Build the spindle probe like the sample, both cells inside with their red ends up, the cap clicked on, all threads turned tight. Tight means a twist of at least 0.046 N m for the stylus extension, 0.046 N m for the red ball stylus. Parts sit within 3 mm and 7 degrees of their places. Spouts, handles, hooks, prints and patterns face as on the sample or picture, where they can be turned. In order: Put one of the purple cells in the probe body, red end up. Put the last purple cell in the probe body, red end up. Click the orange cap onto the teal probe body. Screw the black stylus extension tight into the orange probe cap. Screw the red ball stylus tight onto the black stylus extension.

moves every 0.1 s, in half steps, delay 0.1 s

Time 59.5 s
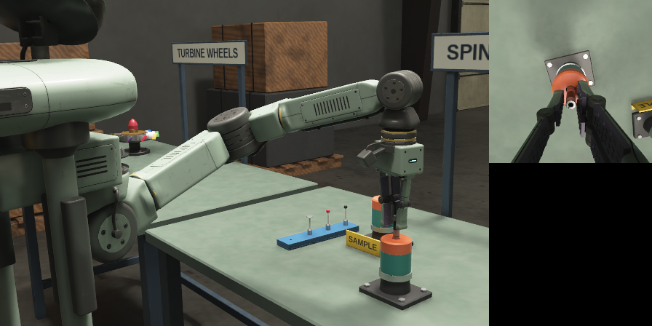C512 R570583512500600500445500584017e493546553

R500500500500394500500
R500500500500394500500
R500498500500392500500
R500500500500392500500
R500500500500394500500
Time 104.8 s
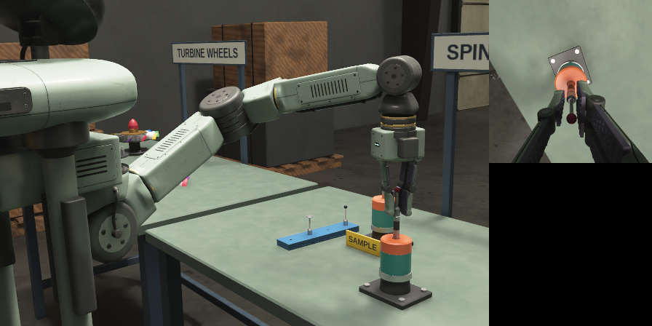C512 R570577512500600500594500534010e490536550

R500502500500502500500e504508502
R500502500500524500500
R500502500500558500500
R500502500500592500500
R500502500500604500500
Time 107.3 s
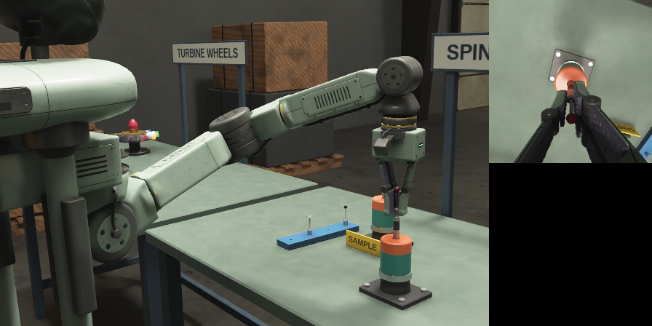C512 R570577511500600500436500577009e495547551

R498502501500604500500
R498502501500606500500
R498502501501598502500
R500502500501562502500
R500502500501522502500
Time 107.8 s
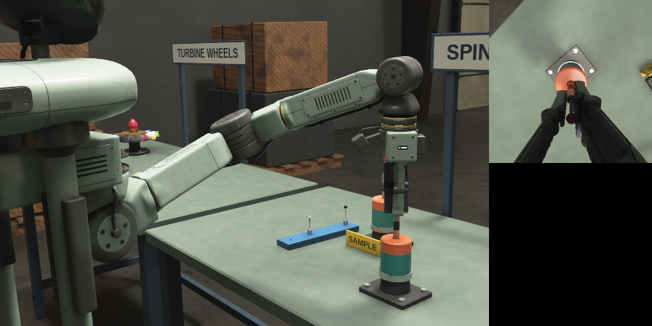C512 R570577511500600500516500599009e495548551

hold
R498502501500500500500
hold
hold
R500502500501492502510
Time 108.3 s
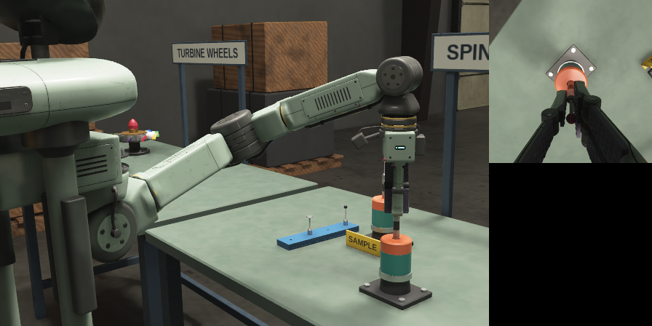C512 R570577511500600500519500598009e495548552

R500500500500480500508
R500500500500446500500
R501498502500412500500
R500500500500396500500
R500500500500392500500
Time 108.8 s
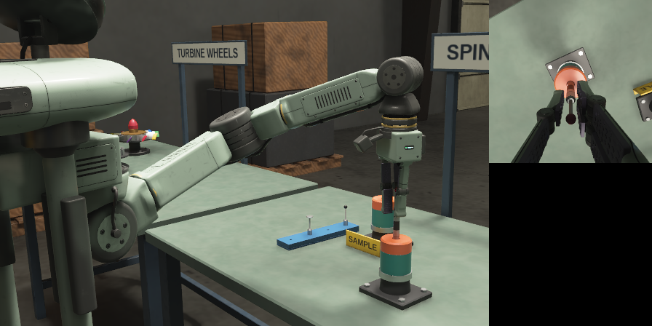C512 R570577512500600500462500593017e494546551

R500498500500392500500
R501500502500394500500e491476496
R500500500500392500500
R500500500500394500500
R501500502500394500500
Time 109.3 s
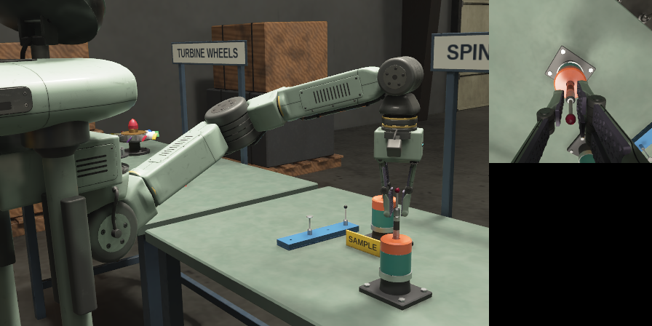C512 R570577511500600500402500518017e492540550

R501500502500394500500
R500500500500392500500
R498498501500392500500
R498500501502394499500e496496500
R500500500502392499500
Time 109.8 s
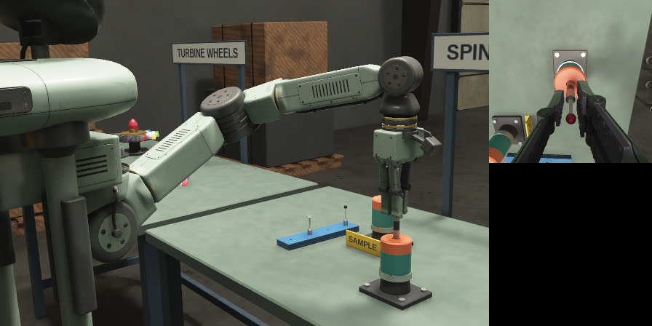C512 R570577512500600500432500427017e490536549

R500500500500394500500e501504502
R500498500500392500500e502506503
R500502500500392500500
R500502500500394500500e499504503
R498500501500396500500
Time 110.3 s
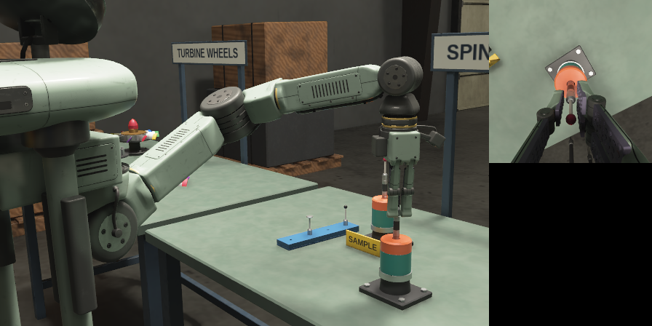C512 R570577512500600500524500403017e490536550

R500500500500394500500e497496499
R499498498502394499500e503504501
R499500498500392500500
R500502500500394500500e500500500
R500498500500394500500e502502499
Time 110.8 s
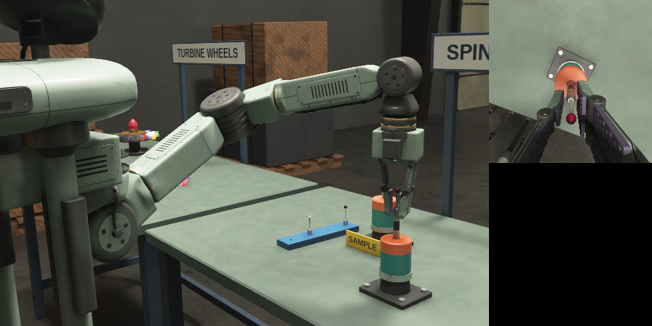C512 R570577512500600500594500467017e490536550

R500500500500394500500
R500500500500400500483
R500500500500430500500
R500500500500470500500
R500500500500502500500
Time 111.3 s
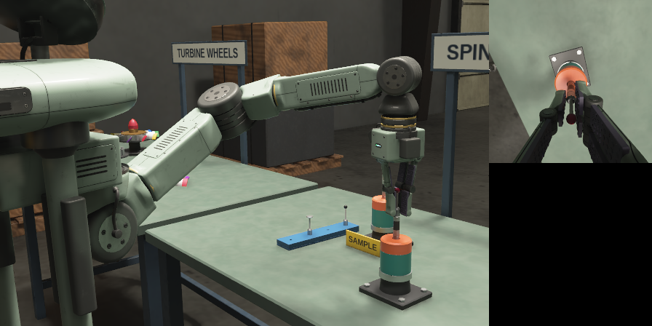C512 R570577512500600500593500537010e489533549

R500502500500526500500
R500502500500560500500
R500502500500588500500
R500502500500602500500
R500502500500604500500
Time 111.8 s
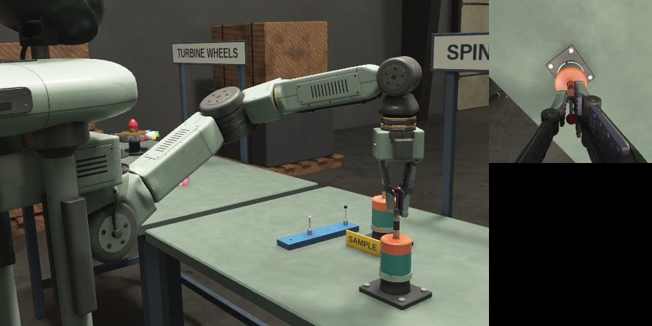C512 R570577512500600500598500478009e490537550

R500502500500604500500
R500502500500602500500
R500502500500604500500
R500502500498606501500e512526504
R500502500498604501500
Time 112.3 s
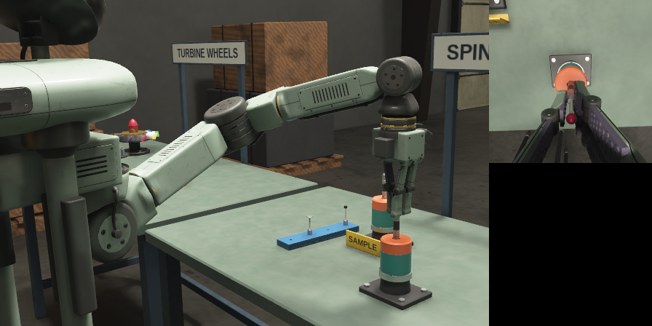C512 R570577512500600500536500407009e493543551

R500502500500604500500
R500502500500606500500
R500502500500606500500
R500502500500602500500
R500502500501606502500e499496498
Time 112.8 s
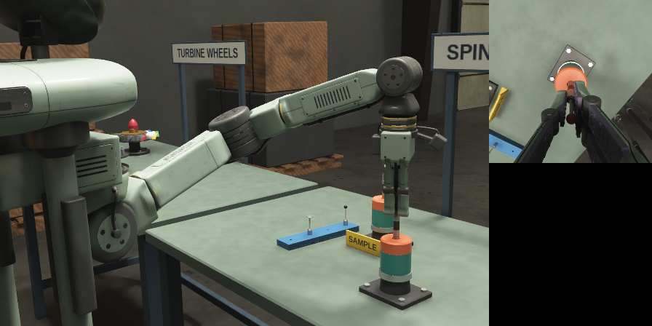C512 R570577512500600500443500418009e495547552

R500502500501604502500
R500502500500606500500
R500502500500606500500e503506501
R500502500500604500500e497492499
R500502500501604502500
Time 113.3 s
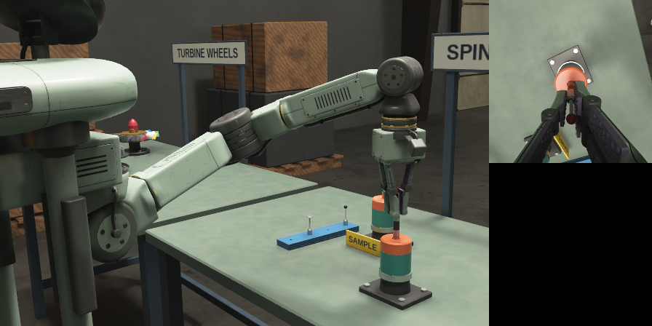C512 R570577512500600500400500502009e494546551

R500502500501604502500
R498502501500606500500e501504502
R498502501500606500500e494490501
R498502501500604500500
R498502501501606502500
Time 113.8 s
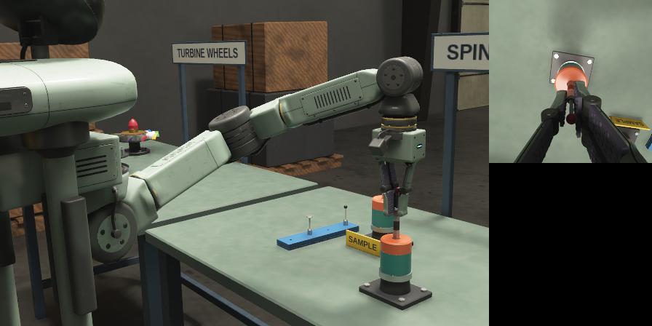C512 R570577511500600500437500578009e494546551

R498502501501608502500
R498502501501600502500
R500502500500568500500
R500502500500532500500
R498502501500514500500
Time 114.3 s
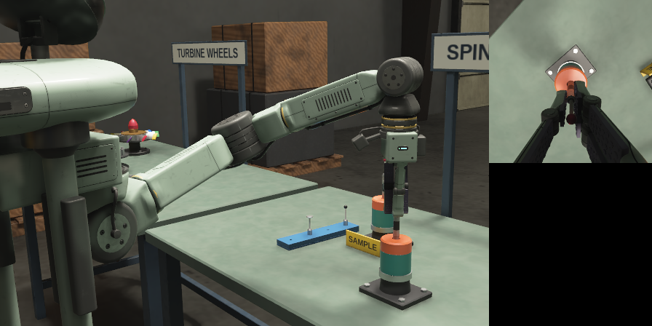C512 R570577511500600500512500599009e496549551

R498502501500510500500
hold
R500502500501504502500
hold
R500502500500502500500
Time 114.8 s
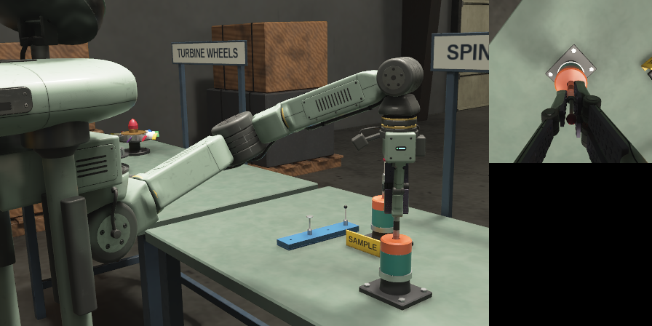C512 R570577511500600500517500599009e496549551

hold
hold
R500502500500500500515
hold
hold
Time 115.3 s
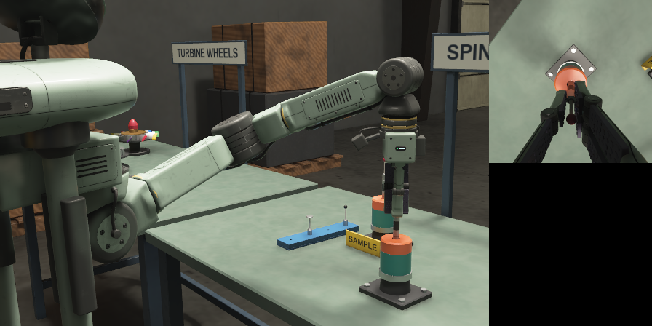C512 R570578511500600500518500598016e496549551

hold
hold
hold
R500484500
R500456500
R499430498499500498500
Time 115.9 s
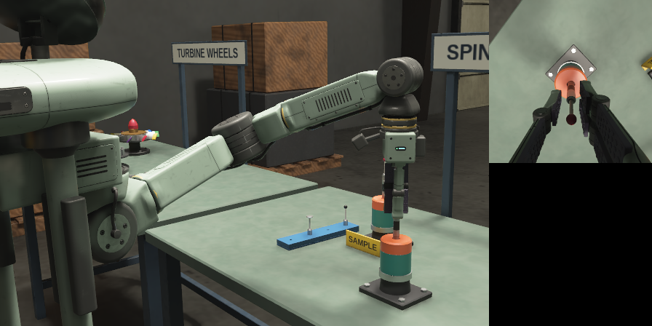C512 R570575511500600500517500598024e496547550

R496416493496500493500
R491426473494500487516
R477454444493500485500
R468480421492500486500
R463490412492500486500
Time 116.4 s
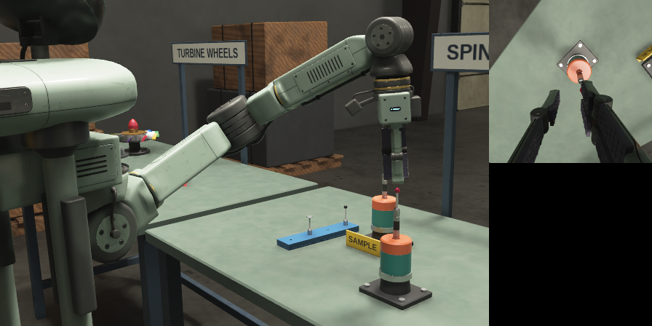C512 R566558503509599495518503598036e493540549

R465494419493500488500
R472496435494500490500
R484498458
R493500481496502498500
hold
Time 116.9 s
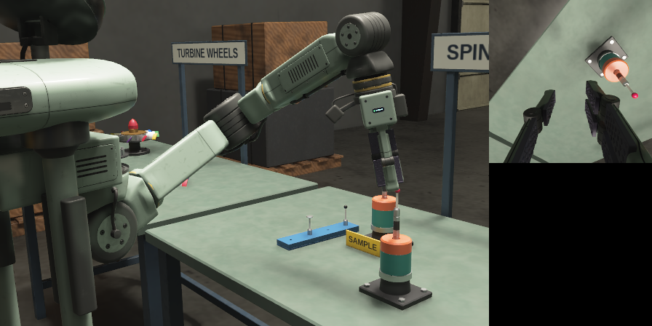C512 R559557486518598491518506598040e493540549

hold
hold
hold
hold
hold
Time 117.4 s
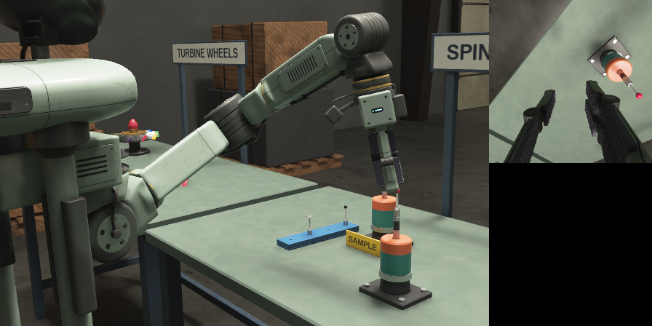C512 R559557486518598490519507598040e493540549

hold
hold
hold
hold
hold
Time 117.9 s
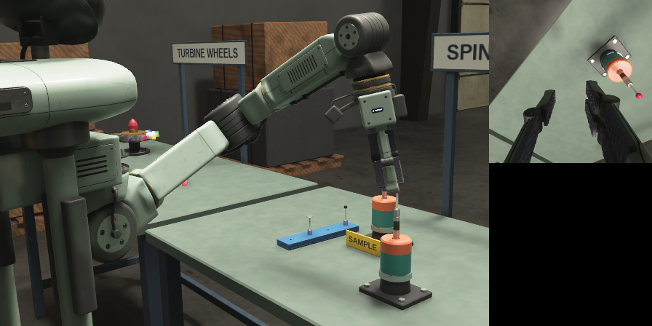C512 R559557486518598490519507598040e493540549

done
